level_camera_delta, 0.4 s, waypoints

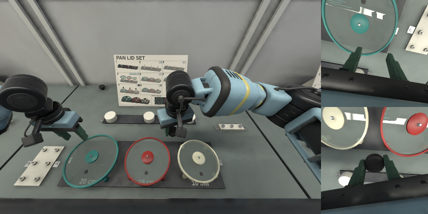R 49 374 228, 0 100 0, -96 0 -28, 40. L -320 369 201, 0 100 0, -100 0 1, 57. Base. Head 0 46. Camera 495, 0 72 70, 100 0 0

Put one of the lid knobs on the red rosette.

R430510440500472501490 L500501499 B501500500 E502498
